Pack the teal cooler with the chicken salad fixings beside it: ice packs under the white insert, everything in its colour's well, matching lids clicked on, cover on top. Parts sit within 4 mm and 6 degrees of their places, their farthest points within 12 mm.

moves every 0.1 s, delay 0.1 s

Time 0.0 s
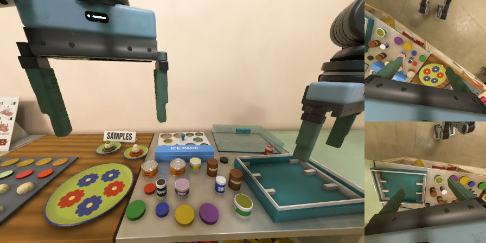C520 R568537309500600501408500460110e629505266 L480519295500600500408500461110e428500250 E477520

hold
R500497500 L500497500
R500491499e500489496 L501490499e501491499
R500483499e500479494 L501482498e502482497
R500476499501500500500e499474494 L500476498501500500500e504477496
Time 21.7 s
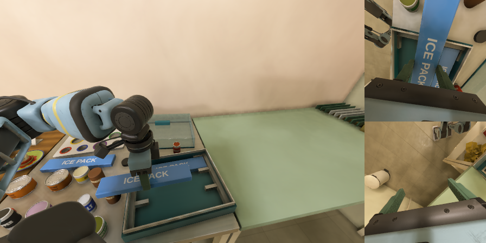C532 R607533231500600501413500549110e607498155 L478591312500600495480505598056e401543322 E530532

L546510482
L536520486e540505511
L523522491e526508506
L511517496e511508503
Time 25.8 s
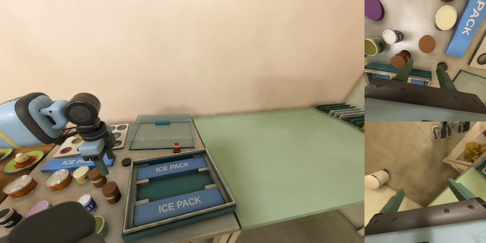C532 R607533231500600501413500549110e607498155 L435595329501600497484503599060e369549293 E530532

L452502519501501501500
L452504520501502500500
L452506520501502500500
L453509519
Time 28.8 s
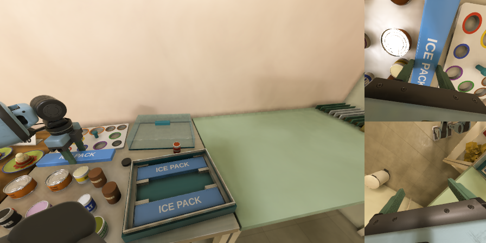C532 R607533231500600501413500549110e607498155 L398600344500600500489500599056e361550276 E530532

L547479489
L553490487500499500500
L554495487500498500500
L554497487
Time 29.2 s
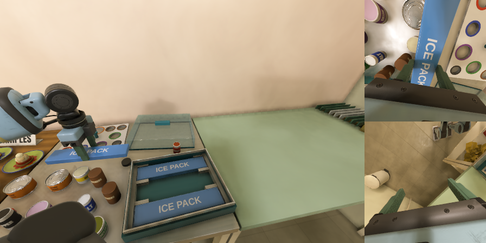C532 R607533231500600501413500549110e607498155 L422592338499600500485500599056e365548287 E530532

L554497487500499499500
L554497486500499499500
Re500500499 L554497486500498499500e527495536
L554497487e531493537
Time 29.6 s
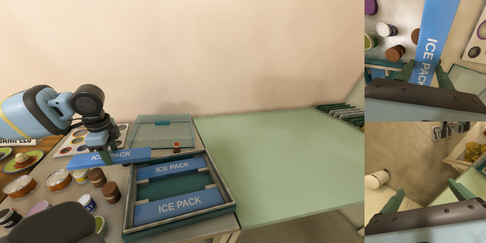C532 R607533231500600501413500549110e607498155 L442591333500600500484500599056e372548298 E530532

L553496488500499500500e536492537
L553497487499498500500e540493536
L553497487e543493533
L553497487500499499500e547493530
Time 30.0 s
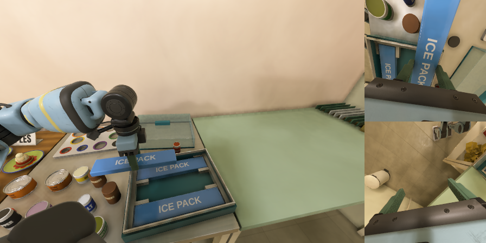C532 R607533231500600501413500549110e607498155 L466590327499600499481500598056e388545314 E530532

L553497487500498499500e549492527
L552500487
L549506488500499500500
L536521491
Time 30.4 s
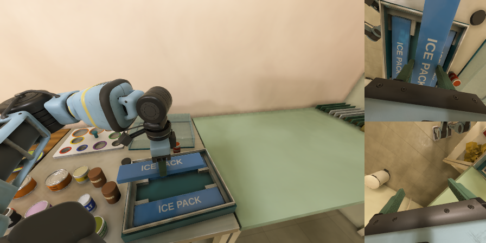C532 R607532231500600501413500549110e606498155 L489589321500600499479501598056e409542326 E530532

L519532495
L506528498
L501516500
L500506500
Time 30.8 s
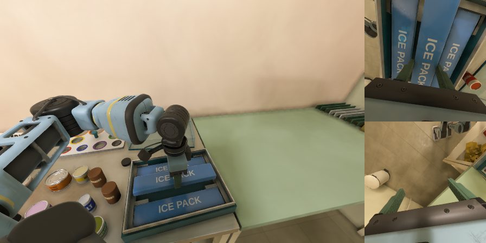C532 R607532231500600501413500549110e607498155 L496601319500600499478501598056e420546329 E530532

hold
hold
hold
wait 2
L500505500500499500500
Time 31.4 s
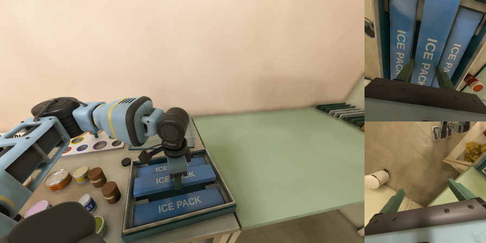C532 R607532231500600501413500549110e607498155 L496602319500600499478500598056e420547329 E530532

L499511500
L499513500
L500511500
L501510500
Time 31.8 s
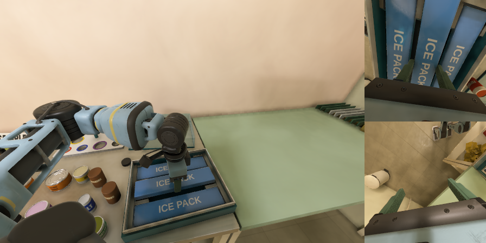C532 R607532231500600501413500549110e607498155 L496606319500600499478500597056e419549329 E530532

L500509500e499500500
L500505500
hold
hold
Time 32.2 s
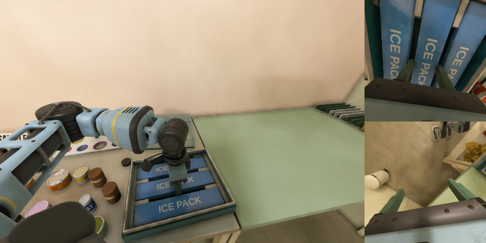C532 R607533231500600501413500549110e607498155 L496610320500600500478500597056e420550329 E530532

hold
L500500500500500499510
L500500500500500499504
L500500500500500500500
L500500500
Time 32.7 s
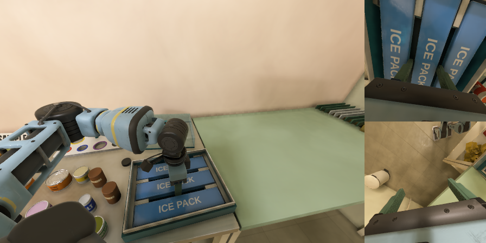C532 R607533231500600501413500549110e607498155 L496610320500600500478501597060e419551329 E530532

L499494500
L497484501
L489476506
L477473515
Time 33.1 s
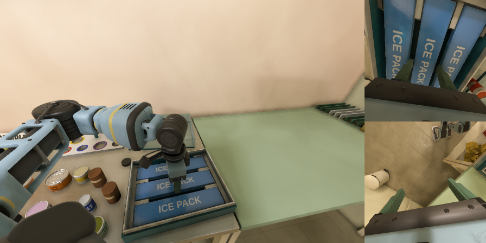C532 R607533231500600501413500549110e607498155 L494604321500600500478500597060e417548329 E530532

L465478522
L458487526
L456494527
L456497527e462498480
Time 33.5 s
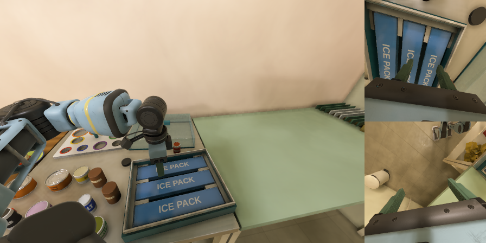C532 R607533231500600501413500549110e607498155 L478597331500600499478501597060e401547322 E530532

L455498527
L456498527
L456498528
L456498528
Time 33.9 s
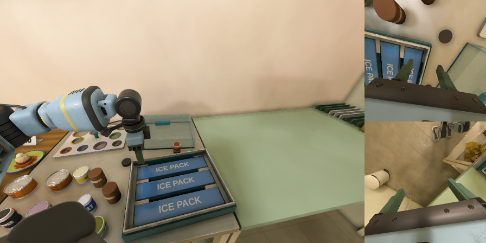C532 R607533231500600501413500549110e607498155 L460596342501600499478501597060e390547315 E530532

L456498527
L456497527
L456497527
L456498528
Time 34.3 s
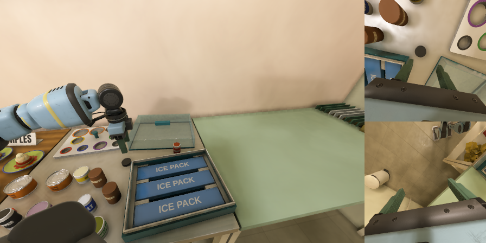C532 R607533231500600501413500549110e607498155 L441595354501600499478501597060e381548308 E530532

L456498528
L456498528
L456498527
L456498528
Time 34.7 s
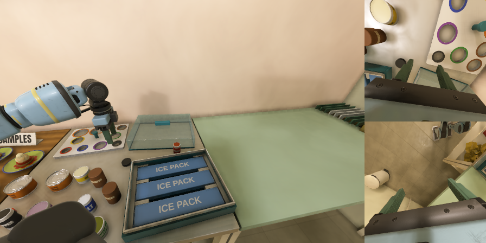C532 R607533231500600501413500549110e607498155 L422595366501600499478501597060e377548304 E530532

L456499528
L456500528e504497506
L457502528e507497508
L458505527e510498511
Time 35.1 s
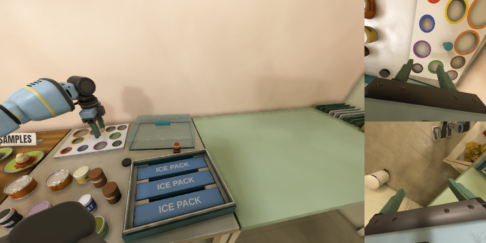C532 R607533231500600501413500549110e607498155 L400595380501600499478501597060e379548306 E530532

L465509522e511499512
L478511515
L489510509501501501500
L496505504
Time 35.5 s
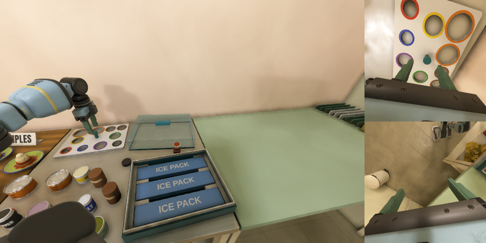C532 R607533231500600501413500549110e607498155 L389598386500600500478501597060e382548309 E530532

hold
hold
hold
hold
L501511500500500500478
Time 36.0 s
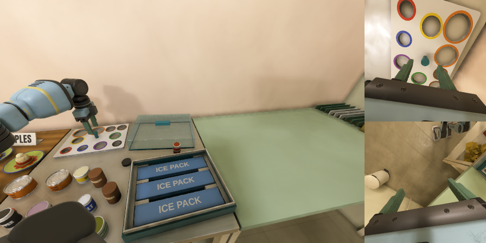C532 R607533231500600501413500549110e607498155 L388599387500600500478500598060e383548310 E530532

L501521500
L500523500
L500517500
L500509500
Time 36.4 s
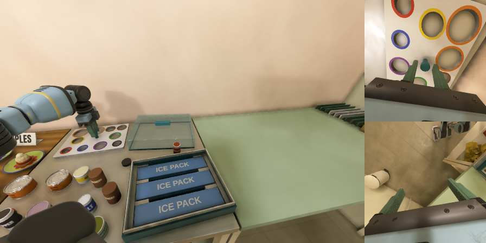C532 R607533231500600501413500549110e607498155 L389607387500600500478500598038e383550310 E530532

L500503500
hold
hold
L500500500500500500479
hold
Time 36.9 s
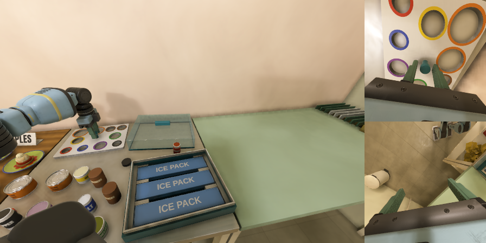C532 R607533231500600501413500549110e607498155 L389608387500600500478500598037e383550310 E530532

hold
hold
L500498500
L501488499500500500493
L502475499
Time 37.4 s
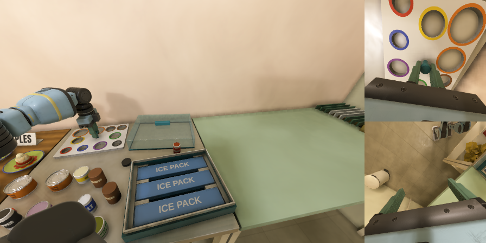C532 R607533231500600501413500549110e607498155 L389608387500600500478500598023e383550310 E530532

L505461497
L510453493
L521455487
L530464481
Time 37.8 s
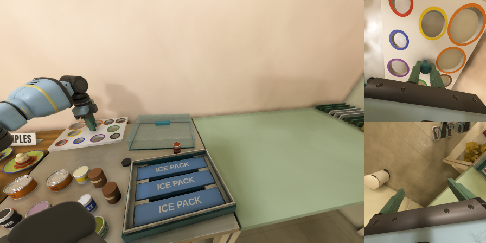C532 R607533231500600501413500549110e607498155 L392591385500600500478500598023e381546308 E530532

L538478476
L543491473
L546499471
L547501471
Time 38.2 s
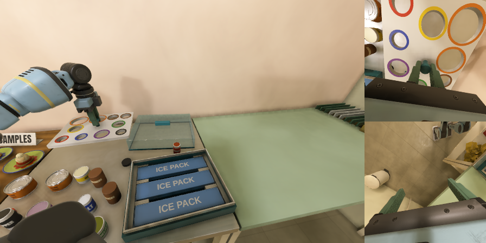C532 R607533231500600501413500549110e607498155 L409583374499600501478499598023e378546305 E530532

Re500501500 L547502470e500497499
L547502471
L547501471
L547502471
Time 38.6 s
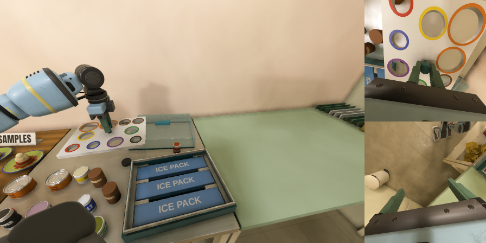C532 R607533231500600501413500549110e607498155 L429583362499600501478499598023e379545306 E530532

L547502471
L547502471
L547502471
Re500500499 L547502471e521494517
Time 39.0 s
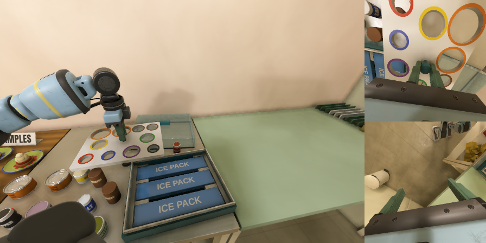C532 R607533231500600501413500549110e607498155 L449584349499600500478500598023e385545312 E530532

L547501471e524492518
L546501471e528493519
L546502472
L546503472
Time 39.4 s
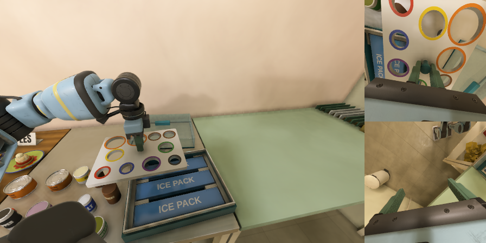C532 R607533231500600501413500549110e607498155 L467584338500600500478500598023e393543318 E530532

L546504471
L545506471e540496518
L540509475e537496514
L533512480
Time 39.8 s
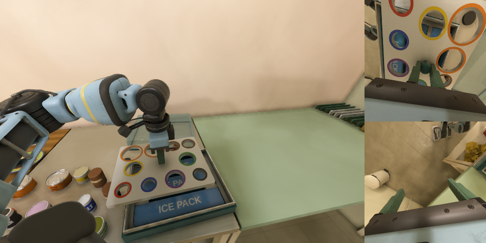C532 R607533231500600501413500549110e607498155 L489587324499600500478500598023e414541327 E530532

L520511488
L508508495
L501504499
hold
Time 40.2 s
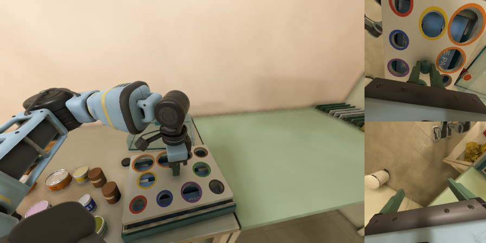C532 R607533231500600501413500549110e607498155 L496591319500600500478500598023e420542329 E530532

hold
hold
hold
L501507500500499500500
L501514500
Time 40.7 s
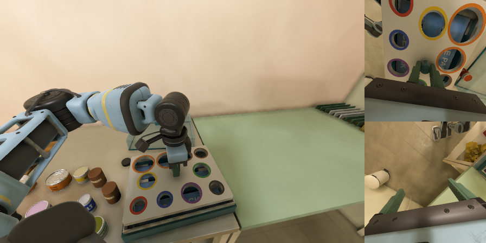C532 R607533231500600501413500549110e607498155 L496592319500600500478500598023e420542329 E530532

L501516500
L500513501
L500512500
L500510500
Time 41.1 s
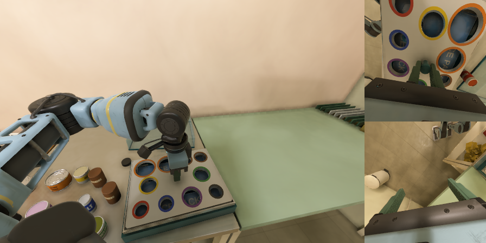C532 R607533231500600501413500549110e607498155 L497598320500600500478500597023e420546329 E530532

L500506500
hold
hold
hold
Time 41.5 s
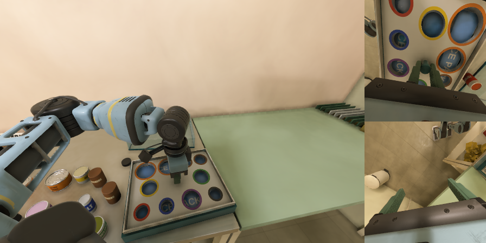C532 R607533231500600501413500549110e607498155 L497601320500600500478500597023e420547329 E530532

L500500500500500500515
hold
hold
hold
L500494500
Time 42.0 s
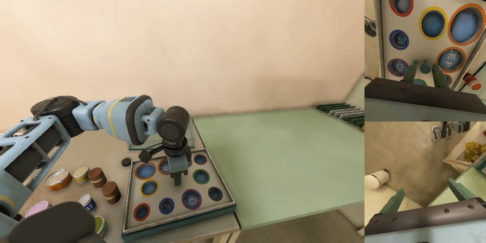C532 R607533231500600501413500549110e607498155 L497601320500600500478500597038e420547329 E530532

L500482500
L500475500
L500474499e500484499
L499481499e499488499
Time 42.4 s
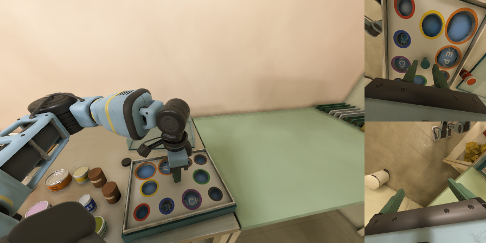C532 R607533231500600501413500549110e607498155 L497594320500600500478500597038e420544329 E530532

L500492500
hold
hold
L500500500
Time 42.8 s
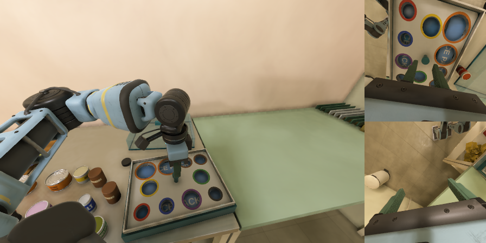C532 R607533231500600501413500549110e607498155 L497589319500600500478500597038e420541329 E530532

B499499500
B498495500
B497488500
B495482500
B493477500
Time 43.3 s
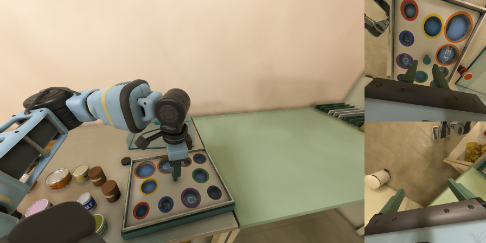C532 R607532231501600501413500549110e607498155 L497589319500600499478501597038e421541329 E530532

B491472500
B490468500
B489466500
B489466500
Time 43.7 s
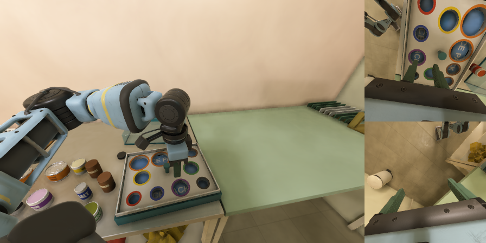C532 R607533231500600501413500549110e607498155 L497589319500600500478500597038e420541329 E530532

B489465500
B489466500
B490468500
B491471500
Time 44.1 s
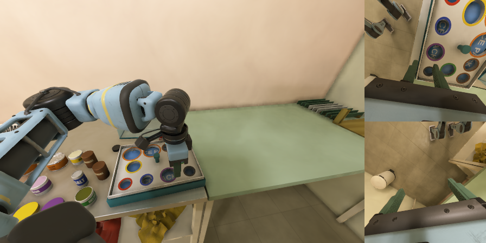C532 R607533231500600501413500549110e607498155 L497589319500600500478500597038e420541329 E530532

B492474500
B493479500
B495485500
B497491500
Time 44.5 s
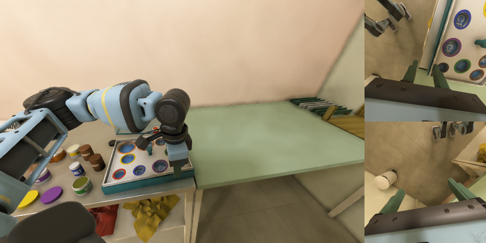C532 R607533231500600501413500549110e607498155 L496589320500600500478500597038e420541329 E530532

hold
hold
hold
hold
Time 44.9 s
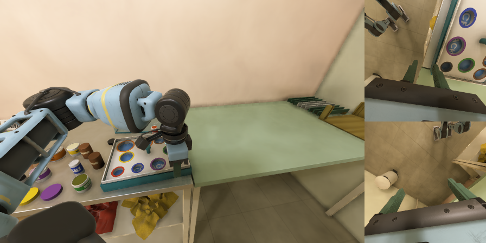C532 R607533231500600501413500549110e607498155 L497589319500600500478500597038e420541329 E530532

hold
L488500502500500500540
L474501505500499500500
L459501507500497500500
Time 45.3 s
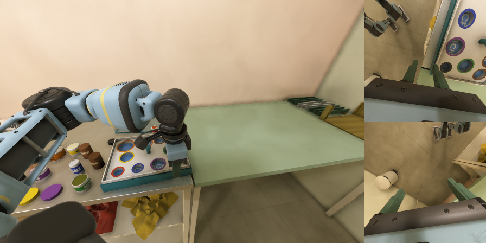C532 R607533231500600501413500549110e606498155 L494589320500600500478500597044e418541329 E530532

L450501509500496500500
L446501510500494500500
L445502510500492500500
L445501510500492501500
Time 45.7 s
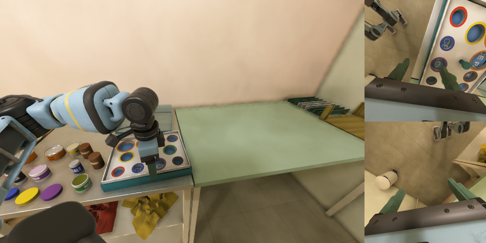C532 R607533231500600501413500549110e607498155 L474590324500600500472500596078e398544320 E530532

L445501510500492501500
L446501510500492500500
L446501510500492500500
L445501510500492501500
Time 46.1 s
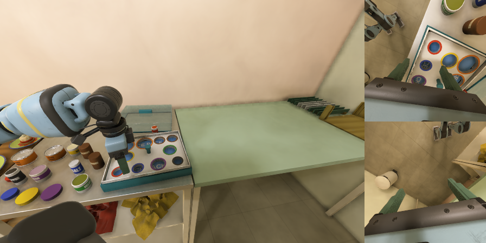C532 R607533231500600501413500549110e607498155 L451590328500600500460500592078e378547304 E530532

L445501510500492501500
L446501510500492500500e477506463
L446501510500492500500e481507465
L445501510500492501500e484506468
